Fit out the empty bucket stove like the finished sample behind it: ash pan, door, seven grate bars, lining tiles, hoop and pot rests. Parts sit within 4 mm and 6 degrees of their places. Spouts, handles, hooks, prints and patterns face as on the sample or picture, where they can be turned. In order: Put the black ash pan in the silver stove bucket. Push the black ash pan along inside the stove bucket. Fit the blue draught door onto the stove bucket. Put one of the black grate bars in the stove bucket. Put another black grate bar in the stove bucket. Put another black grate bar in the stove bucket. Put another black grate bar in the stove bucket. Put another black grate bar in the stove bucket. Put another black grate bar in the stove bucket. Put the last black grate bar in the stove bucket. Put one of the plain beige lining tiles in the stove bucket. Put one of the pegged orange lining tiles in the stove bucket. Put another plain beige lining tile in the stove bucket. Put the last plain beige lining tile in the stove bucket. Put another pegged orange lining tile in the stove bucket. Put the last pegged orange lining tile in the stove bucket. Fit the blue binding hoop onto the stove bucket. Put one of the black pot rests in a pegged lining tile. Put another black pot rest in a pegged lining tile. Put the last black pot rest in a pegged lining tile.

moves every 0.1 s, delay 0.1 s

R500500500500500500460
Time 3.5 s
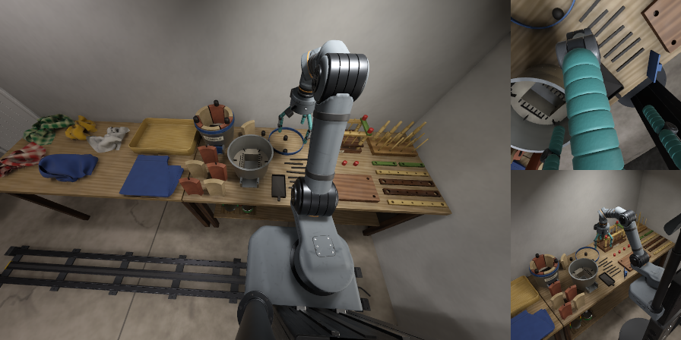C557 R549640395500600500600500494128e545547340

R501496498500498500460
R502491495500495500460
R505489485500487500460
R508491473500477500460
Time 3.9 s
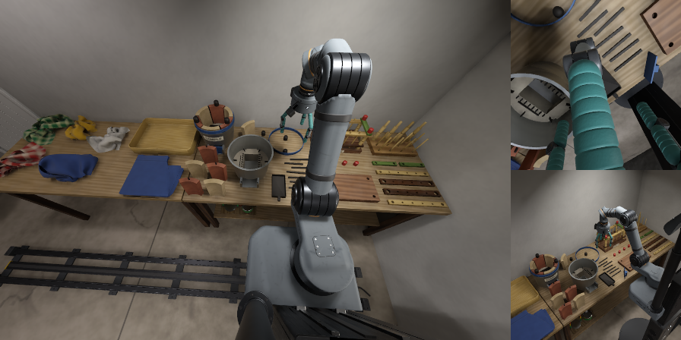C557 R550637392500600500600500504104e546545336

R510496465500470500460
R512501462499467500460
R512505462499467500460
R511508462499467500500
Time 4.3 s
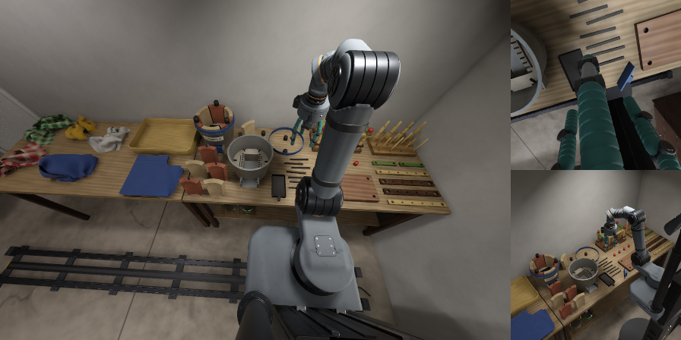C557 R555637377500600500587500549068e549539323

R511509462499467500500
R512510462499467500500
R512512462499467500500
R512514462499466500500
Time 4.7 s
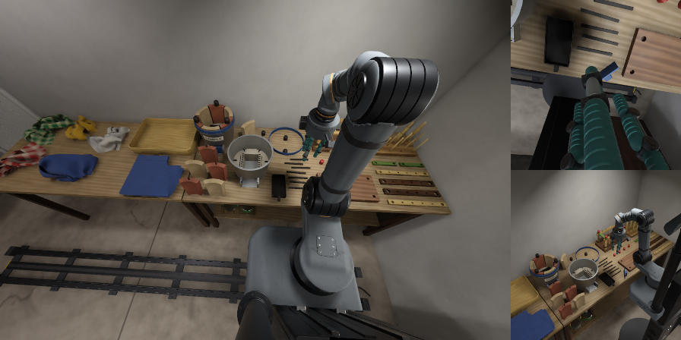C557 R560641360500600500552500585046e553536310

R511517464499467500500
R510521466499470500500
R508520475499478499500e515500493
R504515487499488500500e522500500
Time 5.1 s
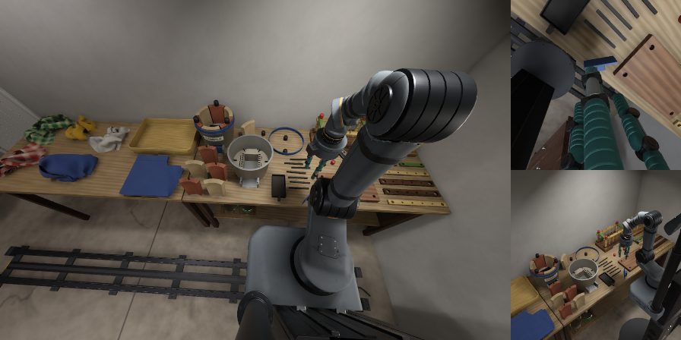C557 R564650346500600500511500599046e559536303

R502511495499494500500e523501505
R501507497e515501504
hold
hold
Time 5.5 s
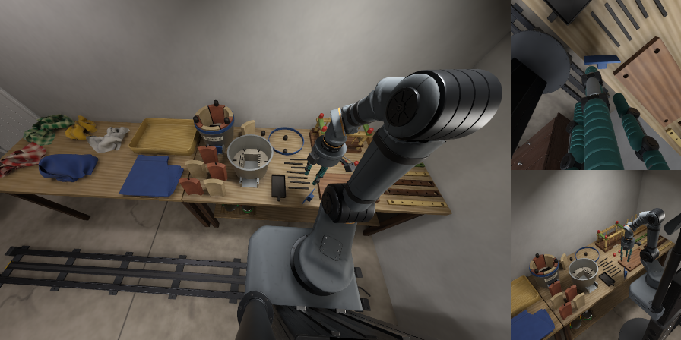C557 R564653344501600499506501600046e565536304

hold
hold
B500506500
B500519500
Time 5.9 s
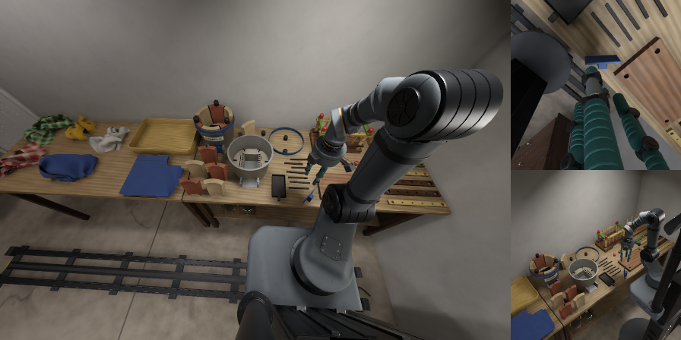C557 R564653344500600499506501600046e564536304

B500535500
B500547500
B500552500
B500549500
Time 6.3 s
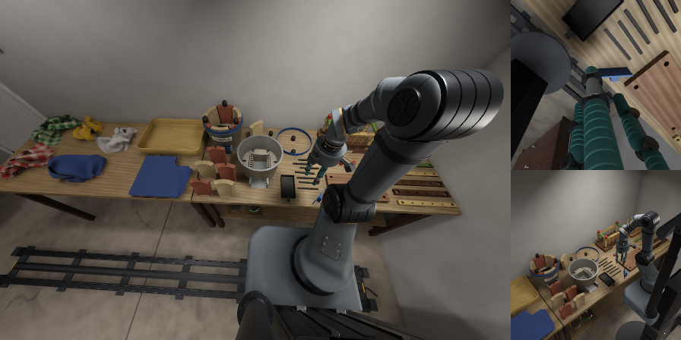C557 R564653344500600499506501600046e566536304

B500539500
B500524500
B500509500
hold
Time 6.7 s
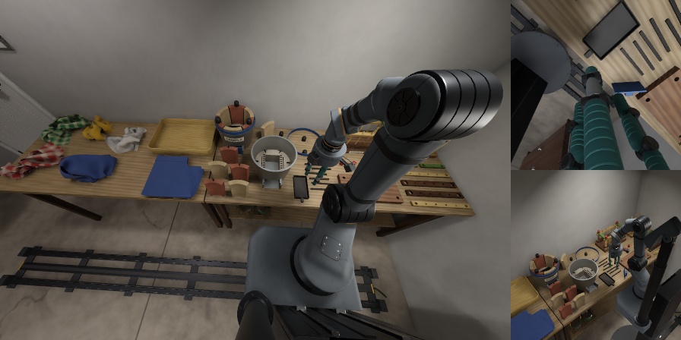C557 R565652344501600499506501600046e566536304

hold
hold
hold
hold
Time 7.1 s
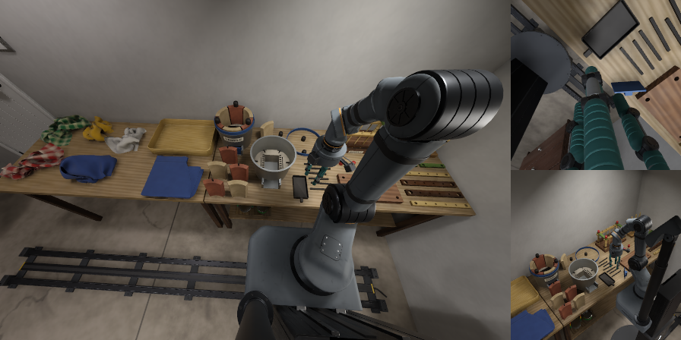C557 R564653344500600499506501600046e565536304

hold
hold
R500502500
R500506500e500506500
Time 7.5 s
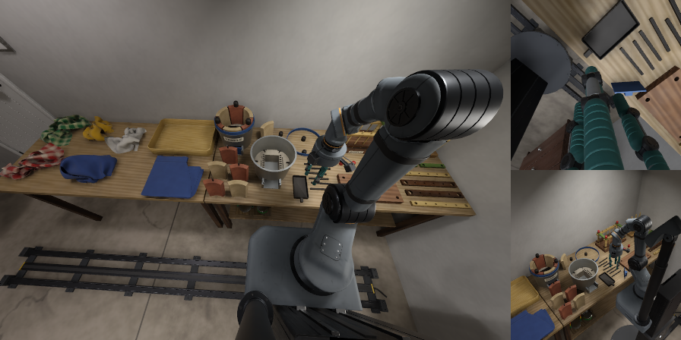C557 R564653344500600499506501600046e565536304

R500512500e500513499
R500517500e500518498
R500521500e500520500
R500525500e500521504
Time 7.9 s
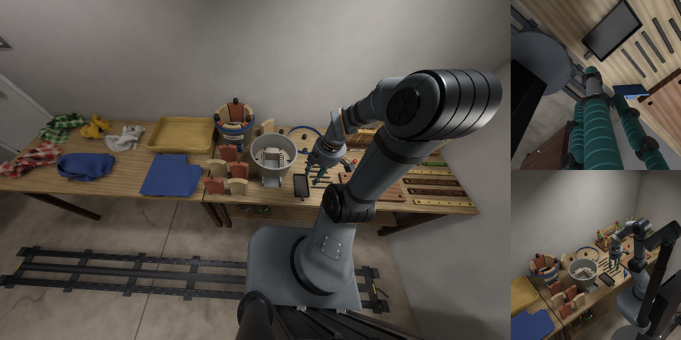C557 R564653344500600499506501600046e565536304

R500525500e500521504
R500523500e500521502
R500521500e500521500
R500520500e500521500
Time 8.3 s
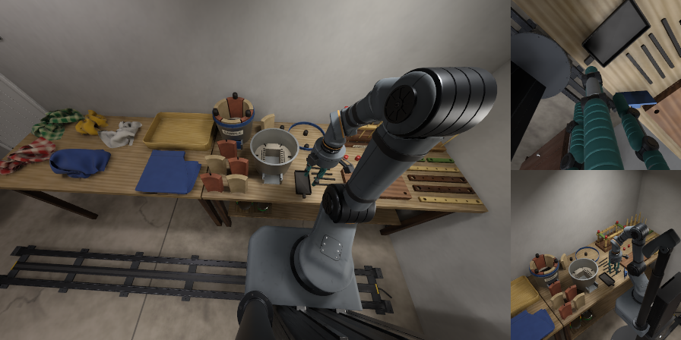C557 R564655344500600499506501600046e565536306

R500519501e500520498
R500520501e500521499
R500521500e500521499
R500521500e500521500
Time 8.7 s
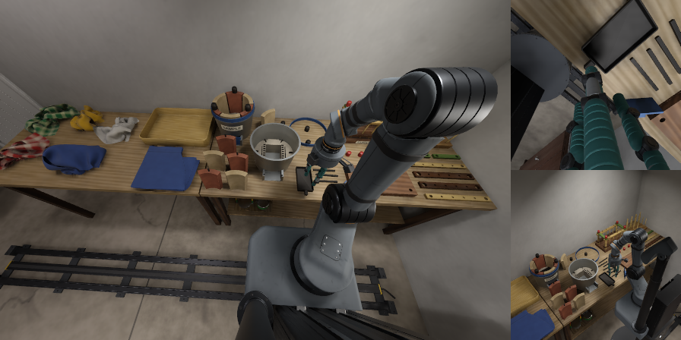C557 R564654344500600499506501600046e565536306

R500521500e500521500
R500520500e500521499
R500520500e500521499
R500520500e500521500
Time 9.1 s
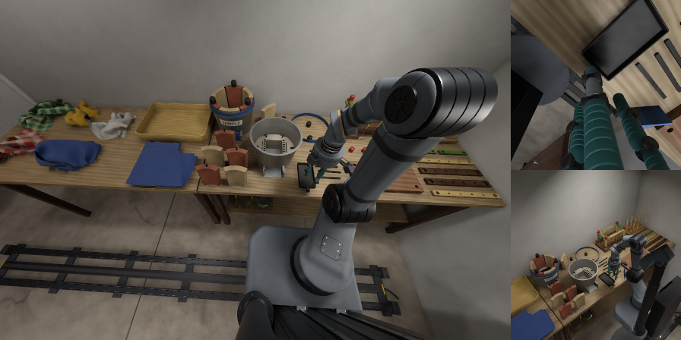C557 R564654344500600499506501600046e565536306

R500521500e500520500
R500521500e500520500
R500520500e500520499
R500518500e500520498
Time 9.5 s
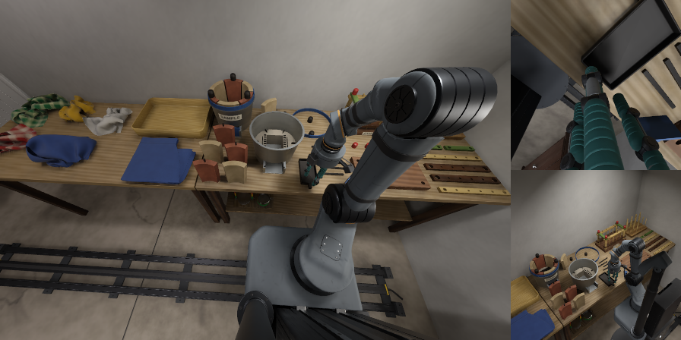C557 R564654344500600499506501600046e565536306

R500515500e500520495
R500511500e500516494
hold
hold
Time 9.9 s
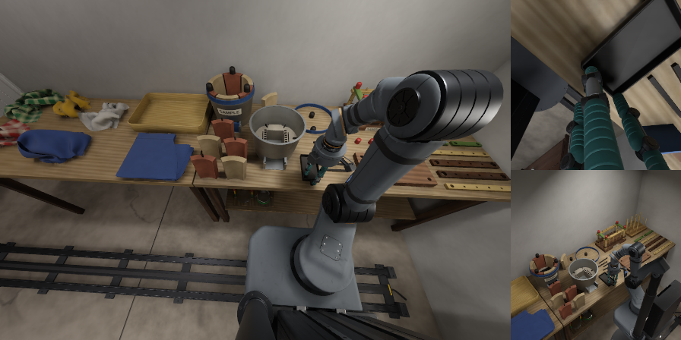C557 R564652344500600499506501600046e565536304

hold
hold
hold
R501509500e506502508
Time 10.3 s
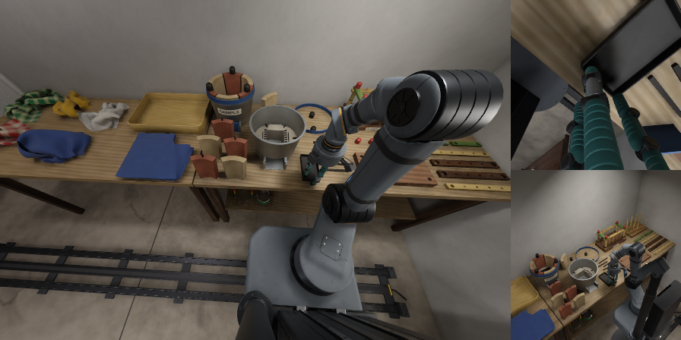C557 R564653344500600499506501600046e565536304

R502517500e511504515
R502518499e509504515
R500515499e505504513
R499512500e503503511
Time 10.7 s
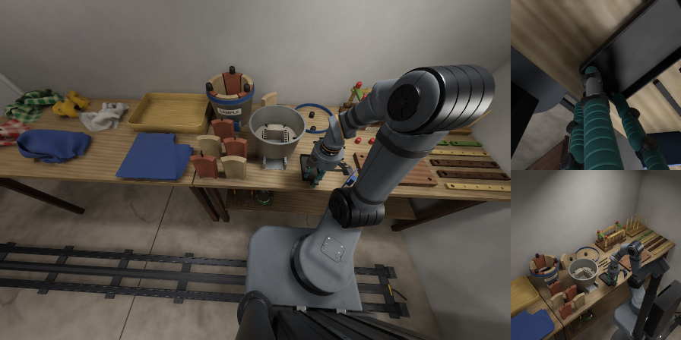C557 R565659344501600499506501600046e568538310

R500510500e502503508
Re502502504
R500502500
R500502501501499500460
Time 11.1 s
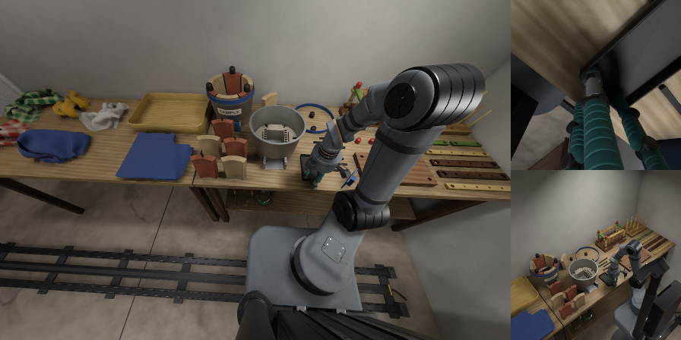C557 R565662344500600499506501600046e569539312

R500502501500500500460
R500501500500500500460
R500501500500500500460
R500501500499500500490
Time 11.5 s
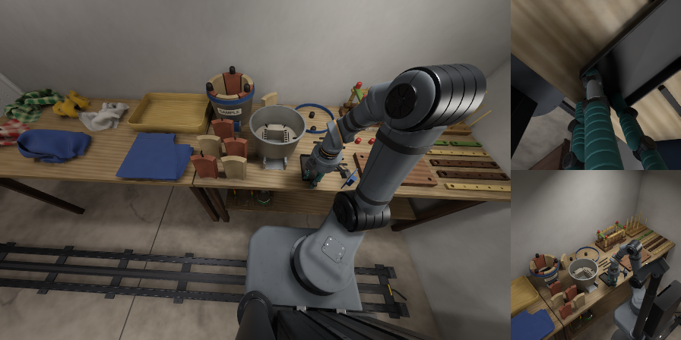C557 R565662344500600500506500600041e569539312

R500501500499500500490
R500499500500500500490
R500495500
R500489500e505498488
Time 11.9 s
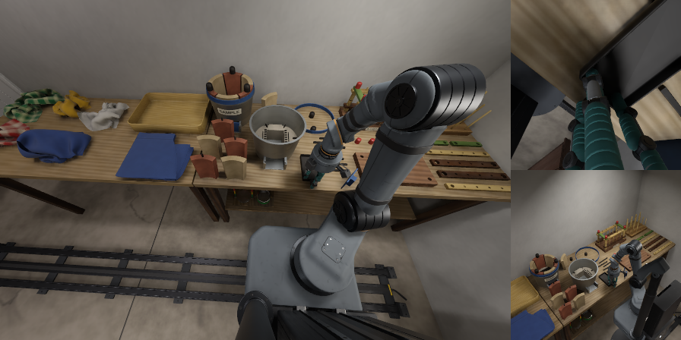C557 R565661344500600499506501600040e569538311

R500484500e507497482
R501485500e506498485
R500492500
hold
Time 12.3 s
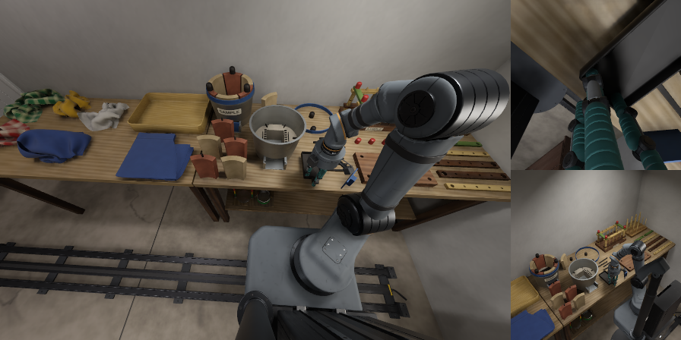C557 R565656344500600499506501600040e571538306

hold
hold
R497499495
R493498487e502499488
R486497475e505498479
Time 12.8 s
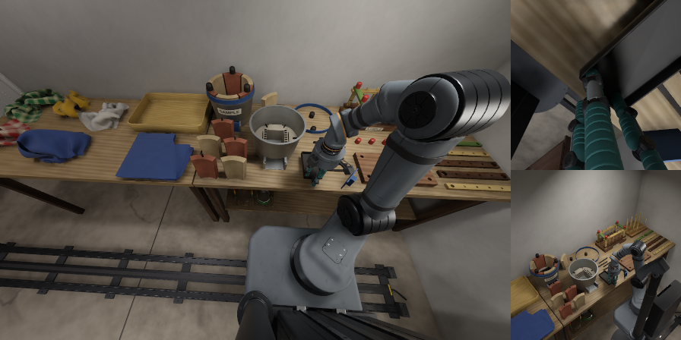C557 R564656342500600499506501600040e571537304

R481497464e506498473
R475497459e506498471
R471497458e505499475
R463498465e497501486
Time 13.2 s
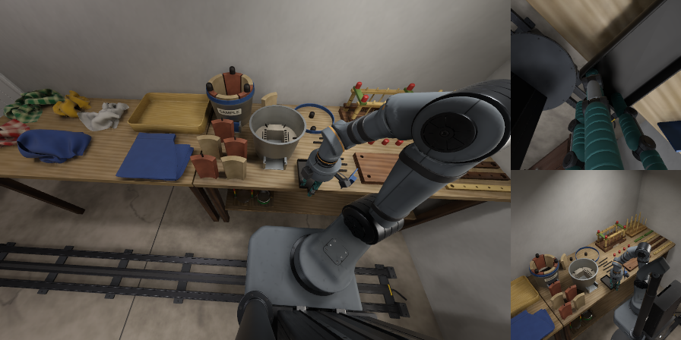C557 R555655327501600501506499600040e573536292

R456500476e487504497
R450502487e476506508
R448503497e471507515
R453505503
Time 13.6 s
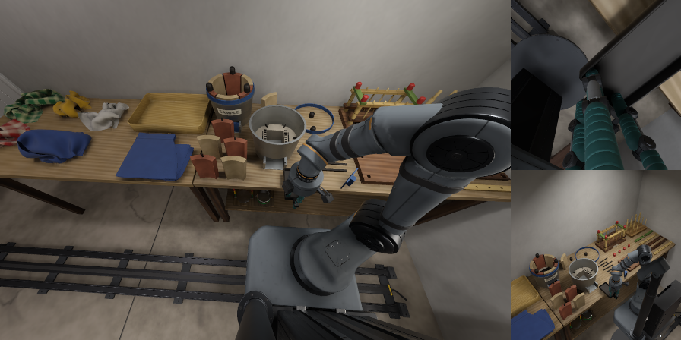C557 R536655319502600500506500600040e564538295

R461506506
R476507508
R490508509
R498506506
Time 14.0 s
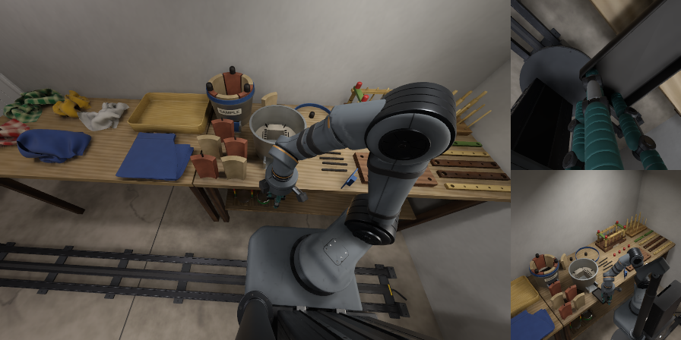C557 R522658321501600499506501600040e555541301

hold
hold
hold
R501500504
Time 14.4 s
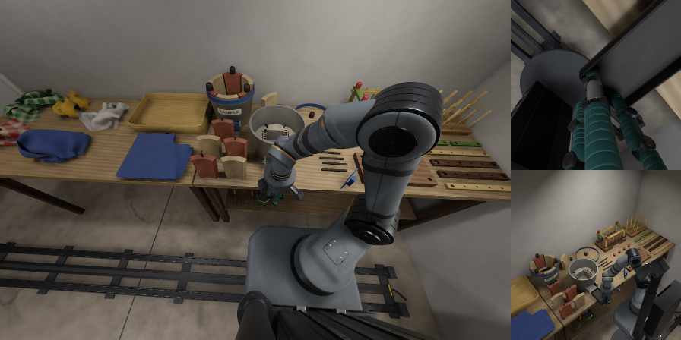C557 R522659322500600500506500600040e554541301

R502500508
R502500511
R502501514
R501501519
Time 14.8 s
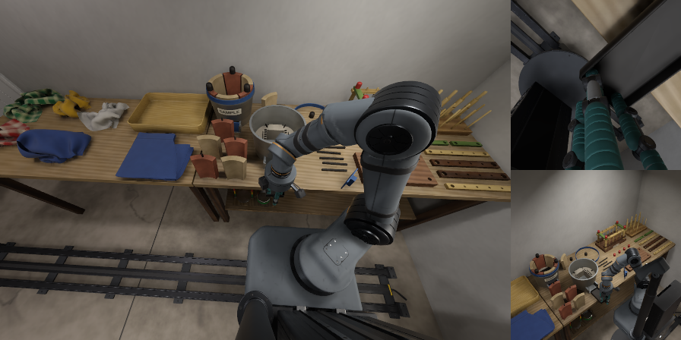C557 R523660326500600499506501600040e554542304

R502501525
R502500533
R502500537
R502500534
